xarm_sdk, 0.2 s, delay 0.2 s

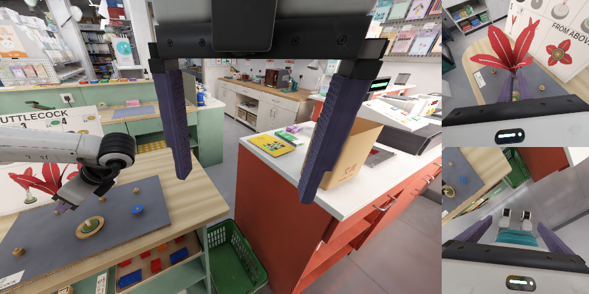R 302 41 309, 0 0 -100, 0 -100 0, 128. L 334 494 89, -16 74 -65, 98 22 1, 14. Base. Camera 157 24 431, 84 23 -50, 27 -96 0
right.set_servo_cartesian([302.0, 41.3, 309.4, 180.0, 0.0, 0.0])
right.set_gripper_position(850)
left.set_servo_cartesian([334.0, 493.7, 88.6, 179.5, -49.4, 103.1])
left.set_gripper_position(91)
base.move(0.0, 0.0, 0.0)

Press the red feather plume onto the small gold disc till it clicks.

right.set_servo_cartesian([302.0, 41.3, 309.6, 180.0, 0.0, 0.0])
left.set_servo_cartesian([331.1, 443.2, 74.9, 179.8, -48.8, 103.1])
left.set_gripper_position(0)
base.move(0.0, 0.1, 0.0)
